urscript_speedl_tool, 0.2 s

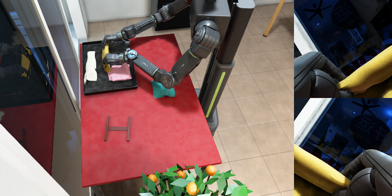R -281 1108 1233, -59 75 -30, -76 -64 -11, 3, tips 11 24 105, 20 41 105, 5 40 105, -9 36 47, -19 35 43. L -263 1107 1099, -65 75 12, 76 64 11, 1, tips 12 -26 105, 20 -40 105, 2 -38 105, -8 -36 47, -18 -35 43. Base. Camera 1161, 1 81 59, 100 -1 0

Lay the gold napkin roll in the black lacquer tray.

speedl(in_tool([-0.015, 0.026, 0.070, -0.05, 0.00, -0.03]), a=5) # right
rq_move(253) # right
set_thumb([0.000, 0.000, 0.000]) # right
set_index([0.000, 0.000, 0.000]) # right
set_middle([0.000, 0.000, 0.000]) # right
set_ring([0.000, 0.000, 0.000]) # right
set_little([0.000, 0.000, 0.000]) # right
speedl(in_tool([-0.019, -0.026, 0.069, 0.08, -0.01, 0.03]), a=5) # left
rq_move(253) # left
set_thumb([0.000, 0.000, 0.000]) # left
set_index([0.000, 0.000, 0.000]) # left
set_middle([0.000, 0.000, 0.000]) # left
set_ring([0.000, 0.000, 0.000]) # left
set_little([0.000, 0.000, 0.000]) # left
set_base([0.000, 0.000, 0.00])
